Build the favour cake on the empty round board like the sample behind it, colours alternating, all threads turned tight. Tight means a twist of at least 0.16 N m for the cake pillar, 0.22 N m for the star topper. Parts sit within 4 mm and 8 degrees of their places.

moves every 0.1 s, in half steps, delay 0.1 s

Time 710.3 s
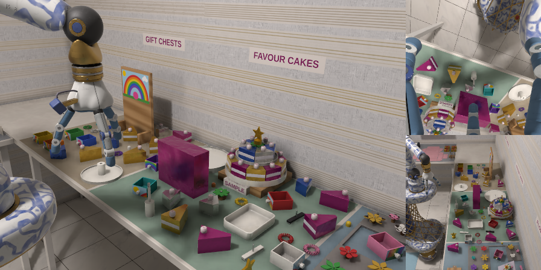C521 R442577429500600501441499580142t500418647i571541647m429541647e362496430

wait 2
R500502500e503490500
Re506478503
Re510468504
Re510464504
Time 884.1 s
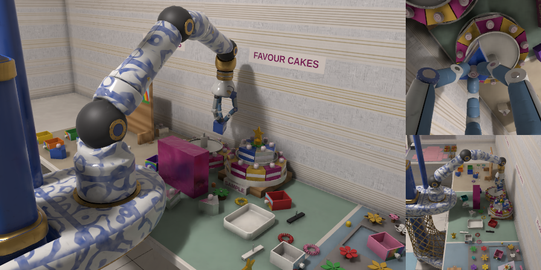C521 R518608568498600504402497522012t500486646i512507646m488506645e481520498

R492518511
R497506503
R500498500
hold
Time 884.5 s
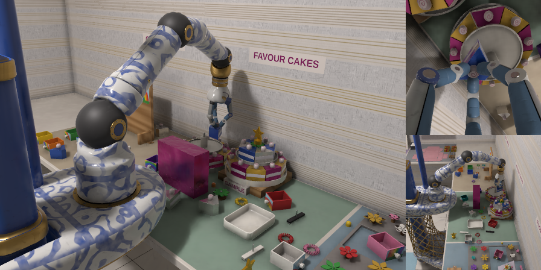C521 R516612570498600504402497522012t500486646i512507646m488506645e481521499

R500500500500498500500
R500506500497496500500
R499514501493494499500
R499526501494494497500
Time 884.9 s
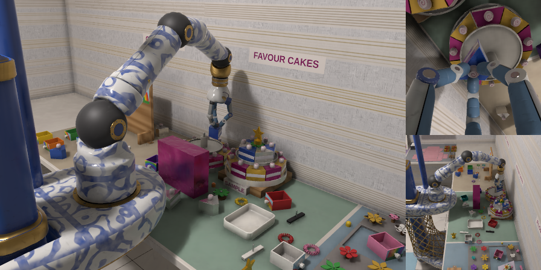C521 R516612570498600503402497520012t500486646i512507646m488506645e481523501

R499536501
R500536500
R500528500
R497520500
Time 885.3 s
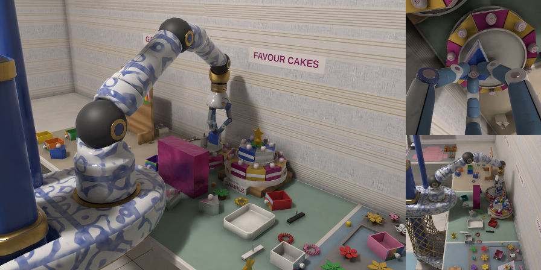C521 R515618570499600501402499518012t500486646i512507646m488506645e481526502

R496510502i489493493m510496495
R497506500e493504507
R500506500
R500508500
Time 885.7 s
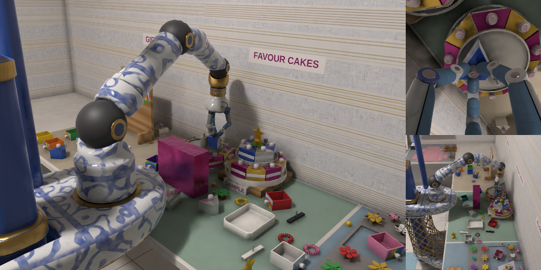C521 R515622570499600501402499518012t500486646i512507646m488507645e481527503

R501508499t500505497i492495495m508497496
R501506499t500502499i497498499m503499499
Rt500499500i501500500m499500500
Rt500499500i501501500m499501500
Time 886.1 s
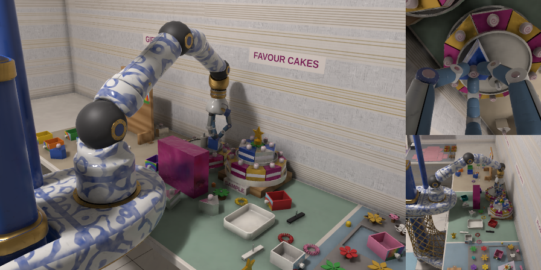C521 R515623570499600501402499518013t500485645i513507646m488507646e481528504

Rt500498500i501501500m498501500
Rt500498500i502501500m498501500
Rt500497500i503502500m497502500
Rt500497500m497502500
Rt500497500i502502500
